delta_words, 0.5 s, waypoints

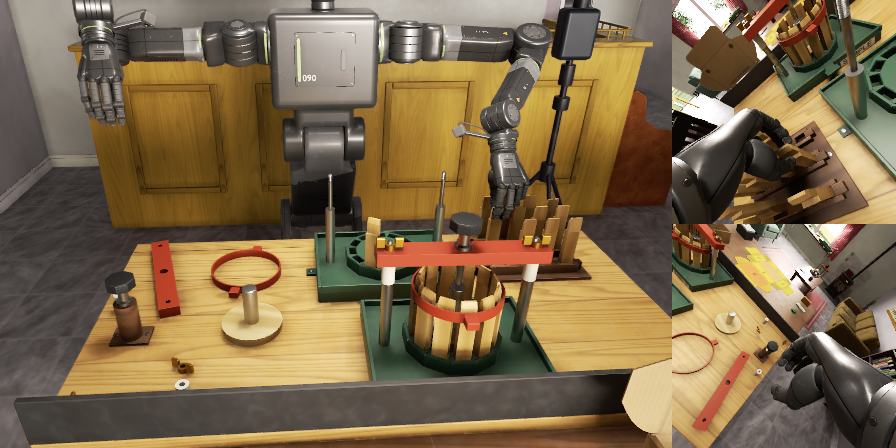R -436 297 1033, 0 100 0, 32 0 -95, 30, tips 15 24 124, 21 69 125, 4 69 125, -12 70 122, -28 72 109. L 381 544 1106, 0 100 0, -7 0 100, 19, tips 15 -30 125, 23 -64 126, 7 -64 126, -10 -40 66, -21 -39 59. Base. Camera 674, 0 46 89, 100 0 0

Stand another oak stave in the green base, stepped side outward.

R right 0 open 1t500500500i500499500l500500500 L down 4 away 1 tipaway 0 close 19t500494500i500512499m500512500r500500500l500500500 B500500500
